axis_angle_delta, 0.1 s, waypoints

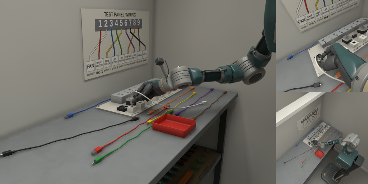R 584 -27 62, 55 56 -62, 70 -71 -1, 1, tips 15 35 124, 16 57 125, 6 45 63, -10 42 56, -22 42 51. Base. Camera 13 854 399, 51 -81 -28, -85 -53 1

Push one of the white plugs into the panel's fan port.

position: 0.0 0.1 -0.5; rotation: 0.51 -0.85 0.14 0.2; gripper: 0.0; thumb: 0.1 1.3 -0.4; index: 0.2 -1.2 -0.4; middle: 0.0 0.0 0.0; ring: 0.0 0.0 0.0; little: 0.1 -0.1 0.1
base: 0.0 0.0 0.0
